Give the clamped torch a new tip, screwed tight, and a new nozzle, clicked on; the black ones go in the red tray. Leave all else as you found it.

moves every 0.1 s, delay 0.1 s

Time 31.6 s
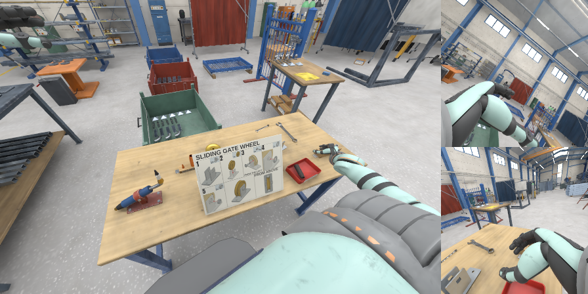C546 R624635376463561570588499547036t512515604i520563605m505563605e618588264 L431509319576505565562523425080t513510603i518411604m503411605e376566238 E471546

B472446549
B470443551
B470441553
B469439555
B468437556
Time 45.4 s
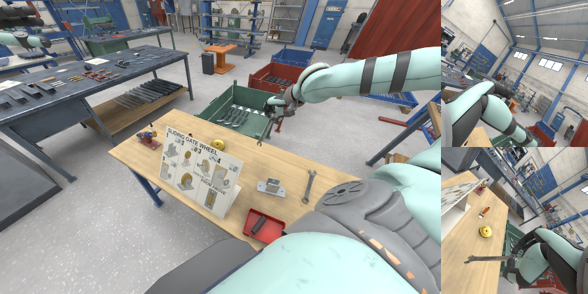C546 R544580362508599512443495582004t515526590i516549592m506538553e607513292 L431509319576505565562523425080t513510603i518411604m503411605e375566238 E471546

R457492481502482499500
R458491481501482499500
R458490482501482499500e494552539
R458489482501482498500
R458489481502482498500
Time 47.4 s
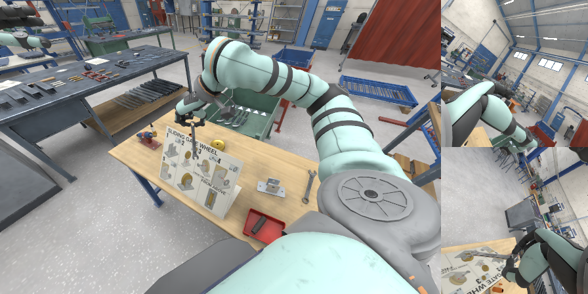C546 R479566335500597526400500499005t516526590i515548591m506538553e569549337 L431509319576505565562523425080t513510603i518411604m503411605e376566237 E471546

R501499499
hold
R501499499
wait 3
B502503497
B505509492
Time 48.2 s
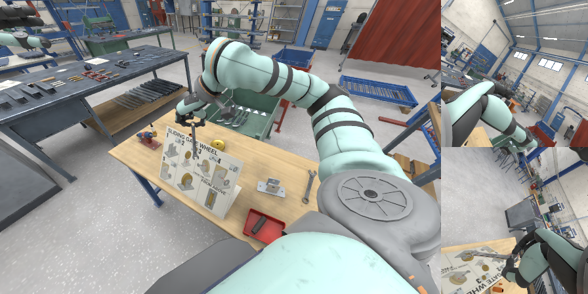C546 R479567335500597526400500499005t516526591i515548591m506538553e570549337 L431509319576505565562523425080t513510603i518411604m503411605e376566237 E471546

B508514487
B511519482
B515524478
B518529473
B520533469
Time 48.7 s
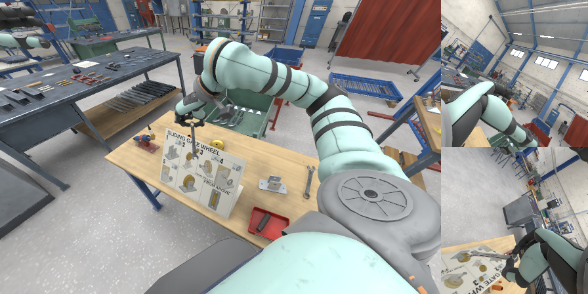C546 R479567335500597526400500499005t516526591i515548591m506538553e569549339 L430509319576505565562523425080t513510603i518411604m503411605e376566236 E471546

B523537465
B526541461
B528544458
Rt499510496 B530547455
B532551452
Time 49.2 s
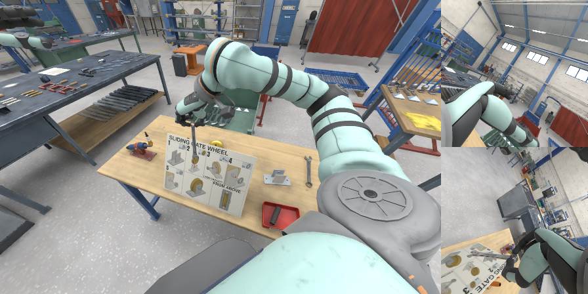C546 R479567335500597526400500499005t516526591i515548591m506538553e570549339 L431509319576505565562523425080t513510603i518411604m503411605e378566236 E471546

B534554449
B536555447
B537557445
B538559444
B539559443
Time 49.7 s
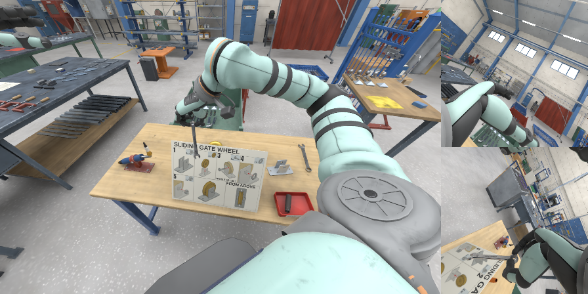C546 R479567335500597526400500499005t515526591i515548591m506538553e571549340 L431509319576505565562523425080t513510603i518411604m503411605e379566236 E471546

B539559443
B539560443
B538560443
B538559444
B537557445
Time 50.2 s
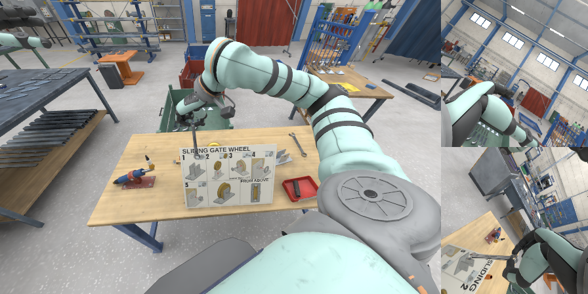C546 R479567335500597526400500499005t515526591i515548591m506538553e572549339 L431509319576505565562523425080t513510603i518411604m503411605e380566235 E471546

B536555447
B535554449
B533551451
B531548454
B528545457
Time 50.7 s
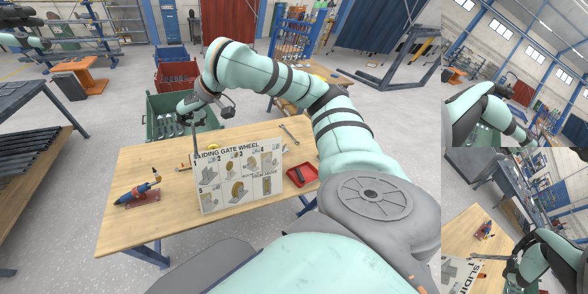C546 R479567335500597526400500499005t515526591i515548591m506538553e572549339 L431509319576505565562523425080t513510603i518411604m503411605e380566236 E471546

B526542460
B524538464
B521534468
B518529472
B515525477
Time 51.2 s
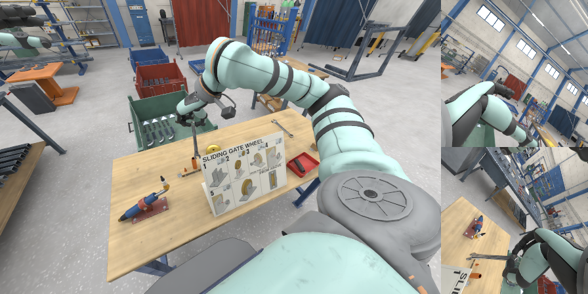C546 R480567335500597526400500499005t515526591i515548591m506538553e572549338 L431509319576505565562523425080t513510603i518411604m503411605e379566236 E471546

B512520482
B509515486
B506510491
B503504496
hold
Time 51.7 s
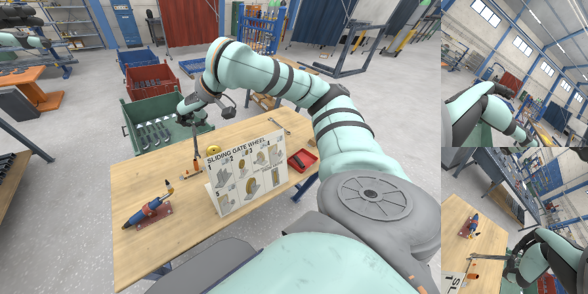C546 R480567335500597526400500499005t515526591i515548591m506538553e571549337 L431509318576505565562523425080t513510603i518411604m503411605e377566237 E471546

hold
hold
hold
hold
hold
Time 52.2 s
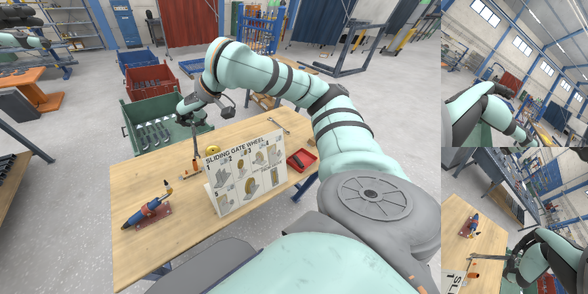C546 R479567335500597526400500499005t515526591i515548591m506538553e569549337 L431509319576505565562523425080t513510603i518411604m503411605e375566237 E471546

hold
hold
hold
hold
hold
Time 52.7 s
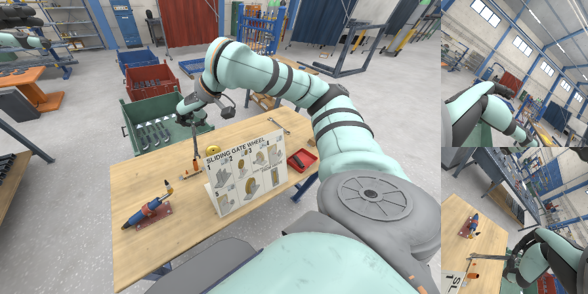C546 R479567335500597526400500499005t515526591i515548591m506538553e570549337 L431509319576505565562523425080t513510603i518411604m503411605e376566237 E471546

Li501500500m501500500
Li502500500
Lm502500500
hold
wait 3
L504512499499502499500t500497501i500506501m500504500
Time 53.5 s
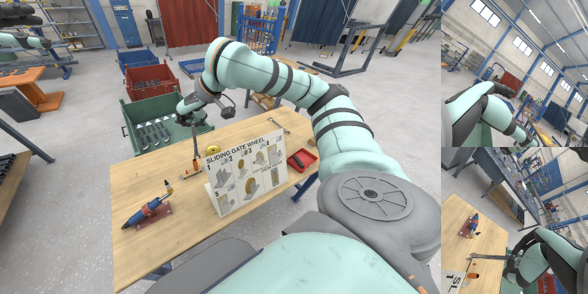C546 R479567335500597526400500499005t515526591i515548591m506538553e570549337 L431509319576505565562523425080t513510603i520411604m506411605e376566237 E471546

L508526500498504498500t500491501i500512501m500509500
L512537501498505498500t500489501i500514501m500512500
L514544502497506498500t500488500i500511500m500512500
L516547502497507498500t500489500i500511500m500512500
R500499498 L516548502497507497500t500489500i500511500m500512500
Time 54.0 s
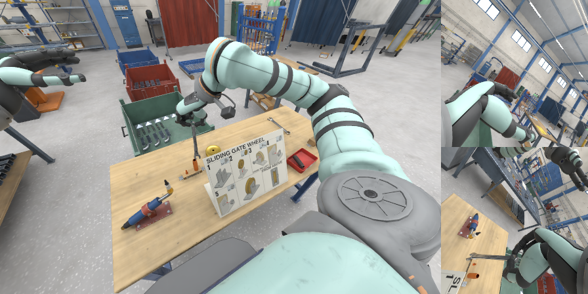C546 R479567335500597526400500499005t515526591i515548591m506538553e570549337 L436525320581505559557518420062t513499605i520426606m505423605e379579235 E471546

R496504495502497500500 L515548501496507497500t500488500i500511500m500512500
R490509492504493501500 L515548501496508498500t500489500i500505500m500510500
R485513490506489501500 L515548502497508497500t500495500i500504500m500505500
R482517488507487501500 L514549502497507497500t500497500m500503500
R482518487506487501500 L514548502496507498500t500497499i500503499m500502499
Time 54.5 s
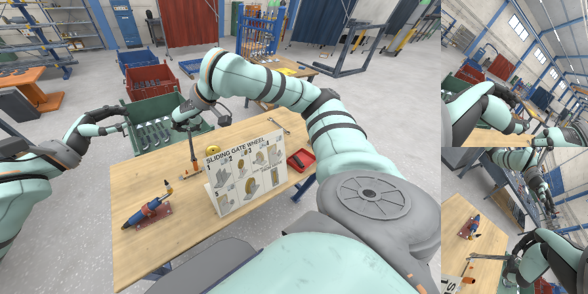C546 R475571333496595531401500489005t515526591i515548591m506538553e566553338 L444552321588503547546510412032t513484605i520438606m505439605e385596227 E471546

R484516488506488502500 L514547502496507498500t501483496i499510498m500509497
R488512491505491502500 L515546502497506497500t500497500i500502500m500502500
R492507493503494501500 L514543502497506498500t501487497i500506499m500506499
R496503495502497500500 L511533501497505499500t499507502i501495501m500496502
R499500498501499500500t501510495i502492496 L507522500498503499500m500496501
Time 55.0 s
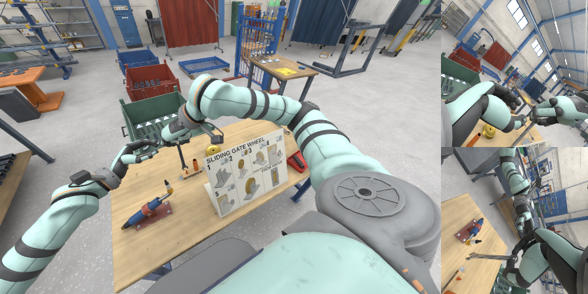C546 R467579328487591538405500470005t515526591i515548591m506538553e559562339 L452579322594500535535502406017t513474603i519445605m505444604e388601222 E471546

L504511500
R501499499 L502503499499501500500t500504500
hold
hold
hold
